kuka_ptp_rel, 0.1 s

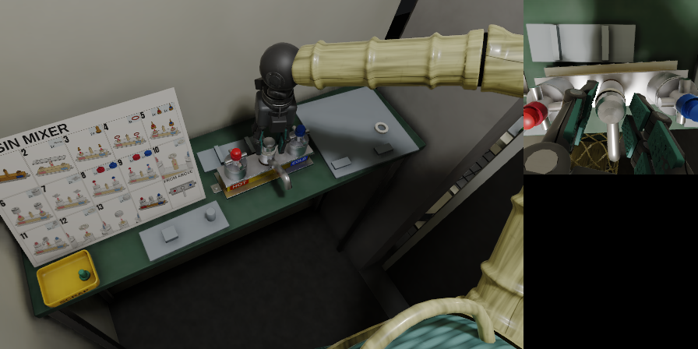R joints 147 25 42 110 -43 -66 61, 652 -80 123, 0 1 -100, -16 -99 -1, 42. Torso joints 465. Base. Camera 147 155 832, 50 -22 -84, -29 -95 8

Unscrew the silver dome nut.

PTP_REL {A1 1.50, A2 -1.83, A3 -2.32, A4 0.08, A5 2.50, A6 1.58, A7 9.70}
